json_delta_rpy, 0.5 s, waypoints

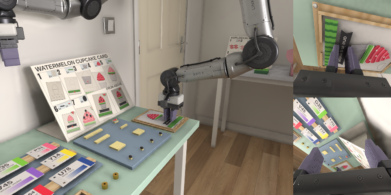R 659 -70 307, 0 0 -100, 0 -100 0, 94. L 127 67 28, 0 0 -100, 39 -92 0, 17. Base. Camera 706 719 417, -54 -77 -33, -82 57 0

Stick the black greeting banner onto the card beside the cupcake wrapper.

{"left": {"position": {"x": -0.1, "y": 0.2, "z": -1.5}, "grip": 0.00}, "base": {"forward": -0.1, "left": -0.2, "turn_left": 0.0}}
